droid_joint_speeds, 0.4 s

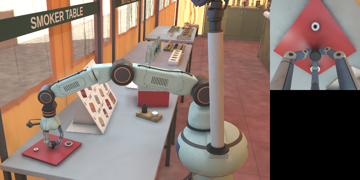R joints -15 63 43 -2 65 103, 649 176 41, 1 0 -100, 5 -100 0, 26, tips 0 -19 146, 18 10 146, -20 12 146. Torso joints 270. Base. Camera 41 1245 785, 18 -91 -37, -98 -20 2

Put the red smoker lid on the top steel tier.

[-0.06, -0.24, 0.28, -0.01, -0.03, -0.03, 0.92, 0.000, 0.010, -0.006, -0.012, -0.006, -0.009, 0.011, -0.008, -0.008, 0.000, 0.000, 0.000, 0.000]
